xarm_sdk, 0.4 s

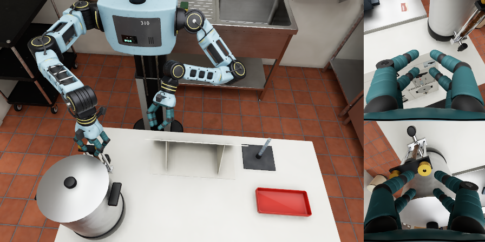R 612 -97 1221, 19 -6 -98, 33 94 0, 32, tips 19 -24 131, 19 24 131, -19 24 131, -19 -24 131. L 485 118 1200, 67 -24 -70, -34 -94 0, 17, tips 19 17 131, 19 -17 131, -19 -17 131, -19 17 131. Base. Camera 1004 223 1984, -57 -1 -82, -6 100 3
right.set_servo_cartesian([611.7, -96.7, 1221.1, 179.9, 11.7, 160.8])
right.set_gripper_position(247)
right.move_thumb(19.1, -24.3, 131.2)
right.move_index(18.6, 24.4, 130.7)
right.move_middle(-18.6, 24.3, 131.0)
right.move_ring(-18.6, -24.3, 131.0)
left.set_servo_cartesian([484.6, 118.4, 1200.4, 179.9, -45.2, -19.8])
left.set_gripper_position(133)
left.move_thumb(18.6, 16.9, 131.0)
left.move_index(18.6, -16.8, 130.9)
left.move_middle(-18.6, -16.8, 130.9)
left.move_ring(-18.6, 16.7, 130.9)
base.move(0.0, 0.0, 0.0)

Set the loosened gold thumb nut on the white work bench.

right.set_servo_cartesian([599.5, -108.0, 1220.8, 180.0, 12.3, 101.1])
right.move_thumb(19.1, -24.2, 131.3)
right.move_index(18.6, 24.3, 130.6)
right.move_middle(-18.6, 24.6, 131.0)
right.move_ring(-18.6, -24.1, 131.0)
left.set_servo_cartesian([484.8, 118.5, 1200.4, 179.9, -45.2, -19.8])
left.set_gripper_position(135)
left.move_thumb(18.6, 17.1, 131.1)
left.move_index(18.6, -16.8, 131.1)
left.move_middle(-18.6, -16.8, 131.1)
left.move_ring(-18.6, 16.7, 131.1)
